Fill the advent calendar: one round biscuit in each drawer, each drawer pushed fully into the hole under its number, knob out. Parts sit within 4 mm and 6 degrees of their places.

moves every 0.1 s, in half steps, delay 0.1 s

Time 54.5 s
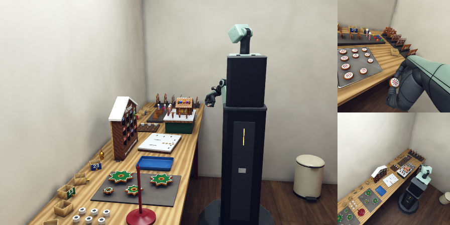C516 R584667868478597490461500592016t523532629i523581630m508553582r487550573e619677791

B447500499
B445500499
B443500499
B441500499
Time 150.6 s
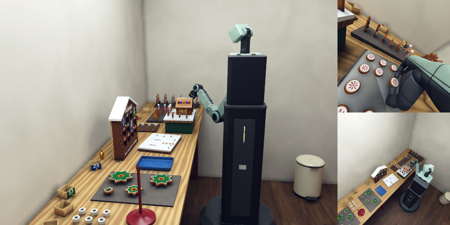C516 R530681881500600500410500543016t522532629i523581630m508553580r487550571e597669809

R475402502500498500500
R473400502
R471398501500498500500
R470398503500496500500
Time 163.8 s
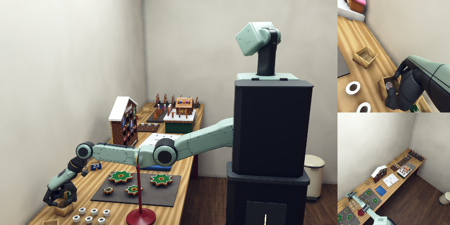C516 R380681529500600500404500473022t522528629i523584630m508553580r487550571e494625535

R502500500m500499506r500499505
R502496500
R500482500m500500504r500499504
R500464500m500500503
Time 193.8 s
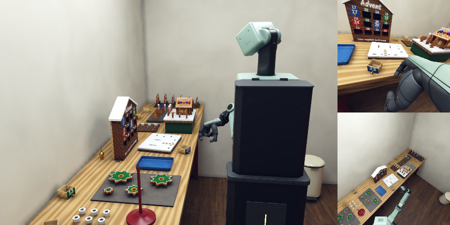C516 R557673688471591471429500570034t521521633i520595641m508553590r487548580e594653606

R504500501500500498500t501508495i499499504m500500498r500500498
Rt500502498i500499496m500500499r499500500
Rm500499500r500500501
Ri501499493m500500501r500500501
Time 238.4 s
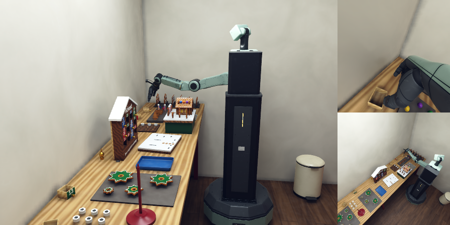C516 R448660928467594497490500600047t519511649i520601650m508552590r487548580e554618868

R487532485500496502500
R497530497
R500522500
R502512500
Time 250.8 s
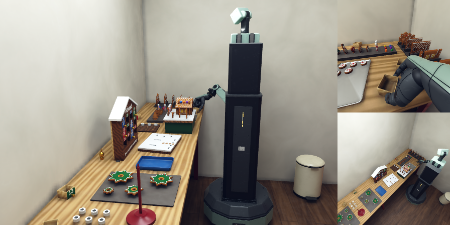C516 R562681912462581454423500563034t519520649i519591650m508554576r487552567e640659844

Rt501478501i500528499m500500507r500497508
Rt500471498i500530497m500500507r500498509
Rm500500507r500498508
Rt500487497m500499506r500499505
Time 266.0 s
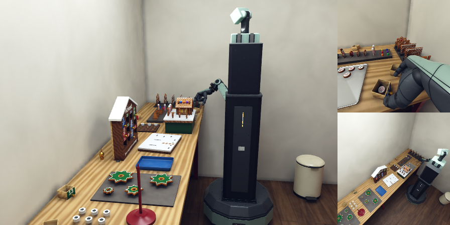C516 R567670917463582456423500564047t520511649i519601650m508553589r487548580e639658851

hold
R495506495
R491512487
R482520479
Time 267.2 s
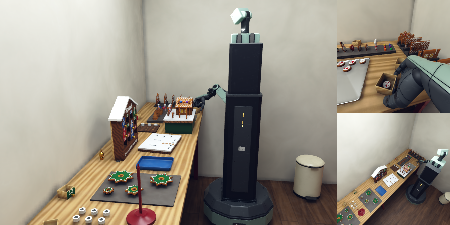C516 R563682912464582456423500563047t520511649i519601650m508553589r487548580e640659844

Rt500502500i500499500
Rt500506500i500496500
Rt500509500i500492500
Rt500511500i500490500
Rt499500500i500498500
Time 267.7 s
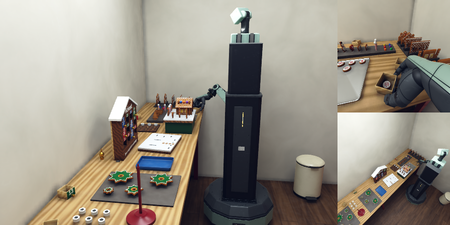C516 R563682912464582456423500563037t520518649i519595650m508553589r487548580e640659844

Rt500505499i501495499m500500499r500500499
Rt501512498i502488498m500500496r500500496
Rt501520497i502481497
Rt501518497m500500496r500500496
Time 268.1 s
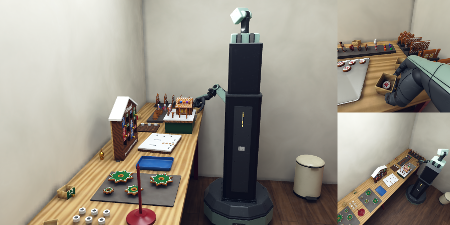C516 R563682912464582456423500563033t520520648i520592650m508553587r487549577e640659844

Rt501519497i502481497m500500496r500500497
Ri502481497m500500496r500500497
Rm500500496r500500497
Rm500500496r500501497
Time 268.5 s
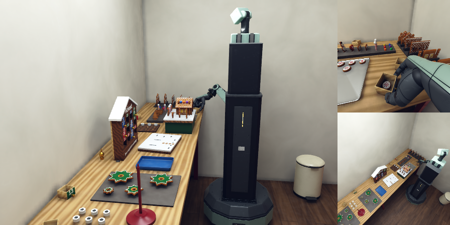C516 R563682912464582456423500563033t519521648i520592650m508553582r487549573e640659844

hold
R500492500500500502500t502520497m500500497r500501497
R500484500
R502470500m500501498r500501497
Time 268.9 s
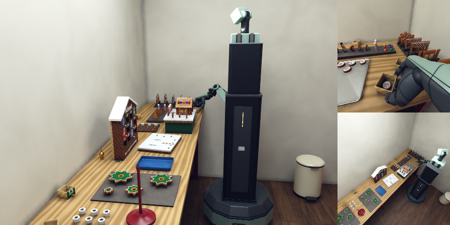C516 R563681912463582456423500563033t519521649i519592650m508553578r487550570e640659844

R500458500498500500500
R495456497498502500500
R489460493500504500500
R478458482500508500500
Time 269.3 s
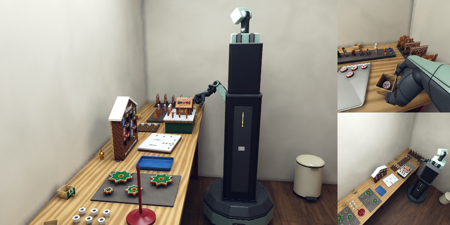C516 R562672912463582456424500565033t519521649i519592650m508554576r487551568e639659846

R464450471500512502500
R452442459500518502500
R444436453500520500500
R438434450500522500500
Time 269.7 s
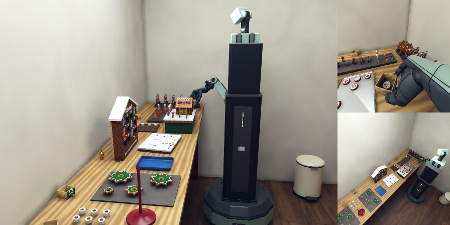C516 R553660905458582460431500573033t519521649i519592650m508554576r487551568e639659844

R436432449500522502500
R438430450500522502500
R438430450500522500500
R438430450500522500500
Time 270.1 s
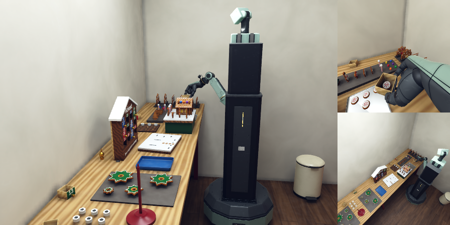C516 R539645894452582469445500584033t520521649i519592650m508554576r487551568e634659844

R438430450500522502500
R438430450498522501500
R438430450498522501500
R444434453500520500500
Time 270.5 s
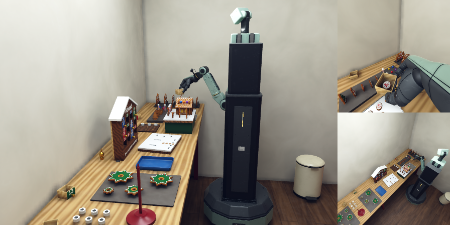C516 R525629883446581477461500592033t520521649i519592650m508554576r487551568e619655847

R448442459500516500500
R459452467500514500500
R469464476500510500500
R480474483500506500500
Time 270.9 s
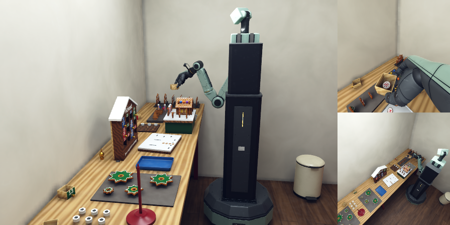C516 R514617875444581485473500596033t520521649i519592650m508554576r487551568e600649845

R486482488500504500500
R493490494500502500500
hold
R500500500500500500500
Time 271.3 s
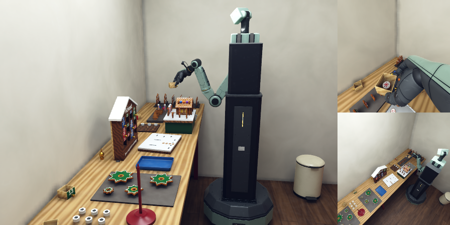C516 R511614873444581486476500597033t520521649i519592650m508554576r487551568e594646843

hold
hold
B497500500
B492500500
B486500500
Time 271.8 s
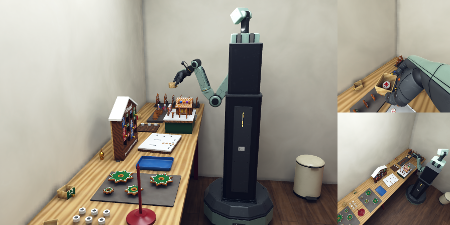C516 R511614872444581486476500597033t520521649i519592650m508554576r487551568e594646843

B480500500
R501500496 B475500500
Rt501519497r500501500 B470500499
B464500499
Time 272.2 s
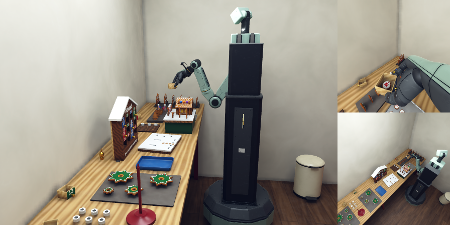C516 R510614862444581486476500597033t520521649i519592650m508554576r487551568e593646835

B459500499
B456500500
B452500500
B448500499
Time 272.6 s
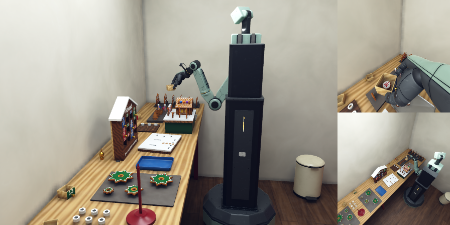C516 R506614844444581486476500597033t519521649i519592650m508554576r487551568e590646817

B445500499
B442500499
B440500499
B438500499
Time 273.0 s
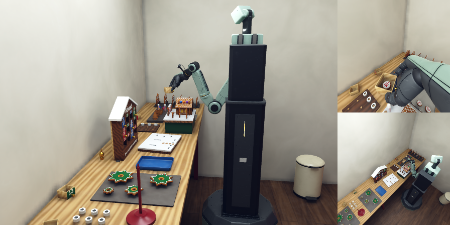C516 R502614820444581486477500597033t519521649i519592650m508554576r487552568e585646793

B437500500
B436500500
B436500499
B437500499
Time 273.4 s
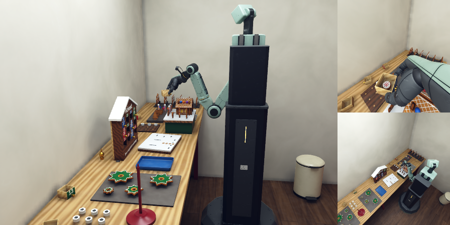C516 R497614792444581487477500597033t519521649i519592650m508554576r487552568e580646765

B437500499
B439500499
B441500499
B444500499
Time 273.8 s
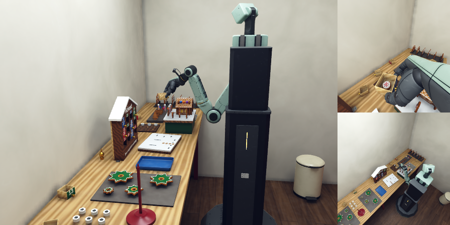C516 R492614765444581487477500597033t519521649i519592650m508554576r487552568e575646738

B446500499
B450500500
B454500500
B458500500
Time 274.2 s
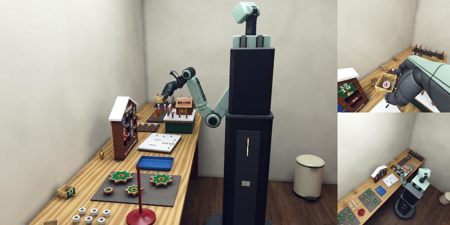C516 R488614742444581487477500597033t519521649i519592650m508554576r487552568e571646714

B462500499
B467500499
B472500500
B477500500
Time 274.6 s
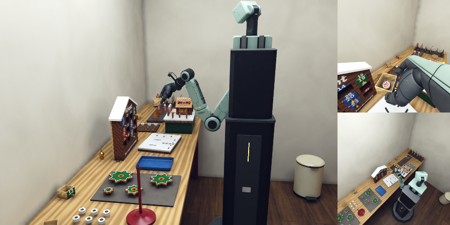C516 R485614726443581487478500597033t519521649i519592650m508554576r487552568e568646697

B483500500
B489500500
B494500500
hold
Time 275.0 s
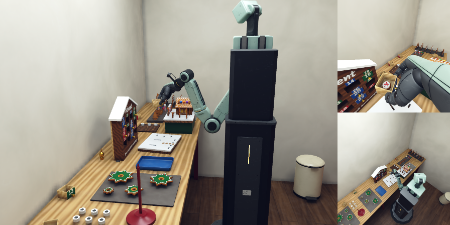C516 R483614719443581487478500597033t519521649i519592650m508554576r487552568e566646689

hold
hold
hold
hold
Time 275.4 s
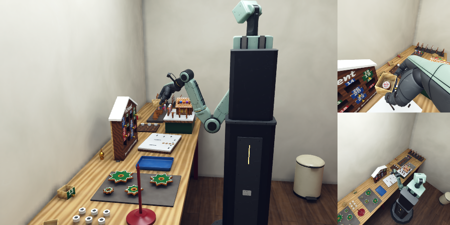C516 R483614719443581487478500597033t519521649i519592650m508554576r487552568e566646689

R495504495500502500500
R488510489500504500500
R478518480500508500500
R468526472500512500500
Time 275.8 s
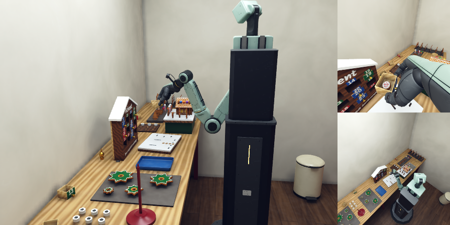C516 R482616718443581488480500598033t519521649i519592650m508554576r487552568e566646688

R455536458500516500500
R446542450500520502500t500519496
R447544448500522502500
R450544451500520500500
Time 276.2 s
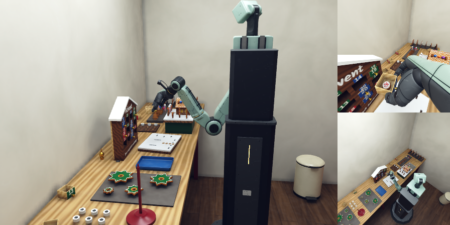C516 R471624708442581496493501600033t519521648i519592650m508554576r487552568e565646680

R456534462502516500500
R463524476500512500500
R463510491
R463502501
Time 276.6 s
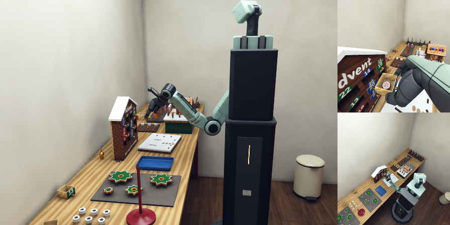C516 R461631701442582503505500600033t518521648i519592650m508554576r487552568e562644674

R472500505
R481500503
R491498502
hold
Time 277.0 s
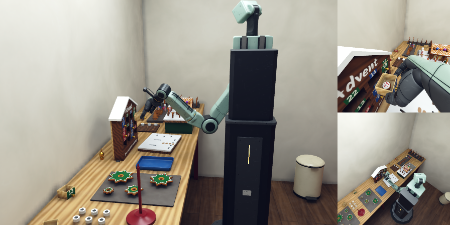C516 R455632702442582502504500600033t518521648i519592650m508554576r487552568e558641674

hold
R500500500
R500500500500500502500
R506502501495500513500t503519497
R509506504488500522500
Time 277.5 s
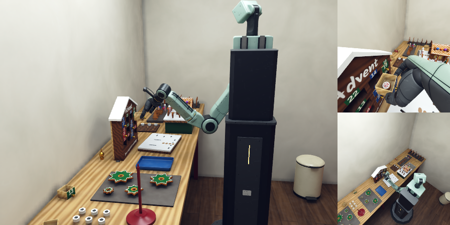C516 R455631702442581502504501600033t518521648i519592650m508554576r487552568e558641674

R511508507486500523500
R511506507488500522500
R505504503495500513500
hold
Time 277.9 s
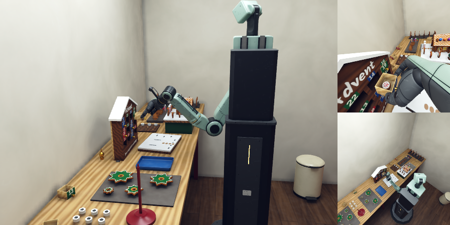C516 R457632703429570495503510599033t519521648i519592650m508554576r487552568e566647676

R497496497504500491500
R493494494509500482500
R491492494512500478500
R493494496512500478500
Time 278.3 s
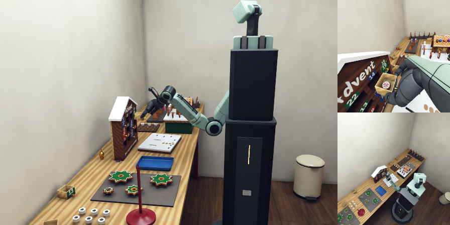C516 R456632703433574497504507600033t519521648i519592650m508554576r487552568e563645675

R494494499507500487500
hold
hold
hold
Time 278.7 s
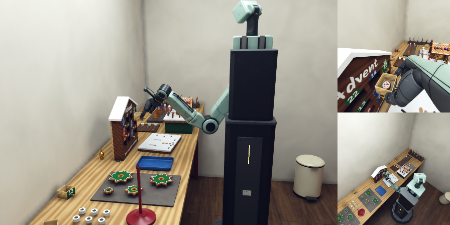C516 R455631702440580502504501600033t519521648i519592650m508554576r487552568e558642674

hold
R506504501495500513500
R511510505489500526500
R513512505486500532500
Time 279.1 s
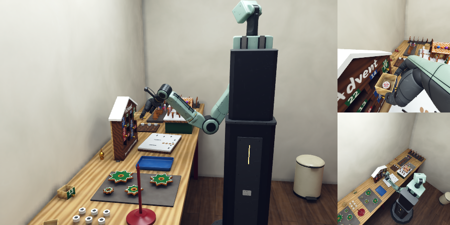C516 R455632702437578500504503600033t519521648i519592650m508554576r487552568e560643675

R513508505485500529500
R507506504491500518500
R500502500499500504500
R495496497505500487500
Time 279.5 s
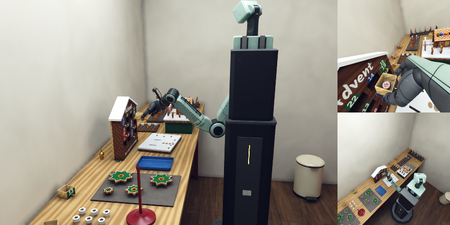C516 R457633703423564494503513599033t519521648i519592650m508554576r487552568e571649677

R489490495513500474500
R487488495516500467500
R489488493514500468500
R495492497509500482500
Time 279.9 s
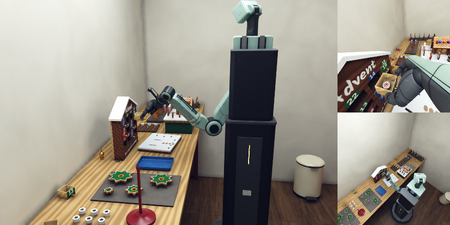C516 R456632703435576499504504600033t519521648i519592650m508554576r487552568e562644675

R499498498
hold
hold
hold
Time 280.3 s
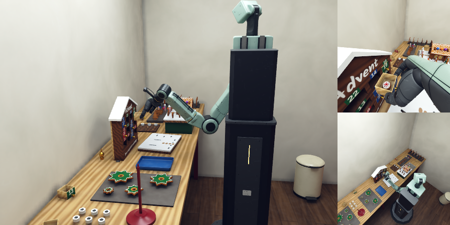C516 R455631702441581502504500600033t519521648i519592650m508554576r487552568e558642674

hold
R490504506499500504500
R484508508500498508500
R486510507501498515500
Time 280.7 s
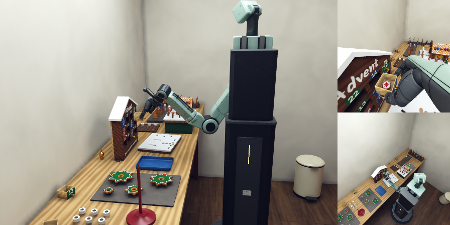C516 R454632703440580502504501600033t519521648i519592650m508554576r487552568e558642674

R488508505500500516500
R491504502500500510500
R494502501501500504500t501519497
R495504503
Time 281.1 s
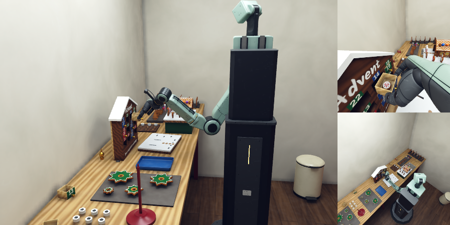C516 R451633704433574502503501600033t519521648i519592650m508554576r487552568e561644675

R495504505
R495502505499500498500
R493498504499500496500
R487494503500504490500
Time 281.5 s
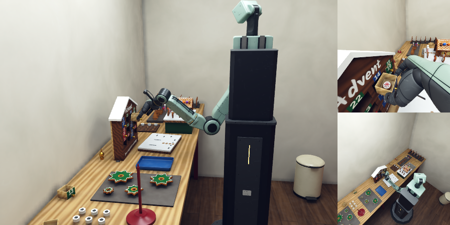C516 R450634704433574502503501600033t519521648i519592650m508554576r487552568e561643675

R482492500499506485500
R476494498499510487500
R474494496498514491500
R474494496499514496500
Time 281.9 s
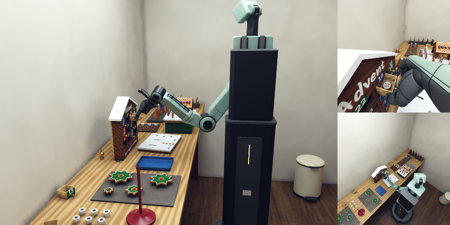C516 R446633705440580504508501600033t519520648i519592650m508554576r487552568e553638674

R478496497500510498500
R488498499
R496498499
hold
